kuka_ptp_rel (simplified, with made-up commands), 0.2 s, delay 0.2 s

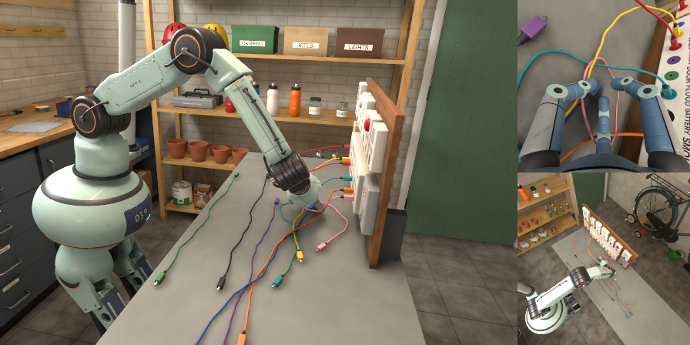R joints 11 48 88 68 59 -75, 585 83 35, 19 76 -62, 92 8 39, 26, tips 0 -20 147, 18 10 147, -18 11 147. Torso joints 291. Base. Camera 621 -855 477, -19 91 -36, 98 22 3

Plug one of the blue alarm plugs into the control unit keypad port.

PTP_REL {A1 0.01, A2 0.34, A3 -0.25, A4 0.03, A5 -0.01, A6 -0.07}
GRIP(25.4)
SET_middle({middle_x 0.9, middle_y -1.5, middle_z -0.5})
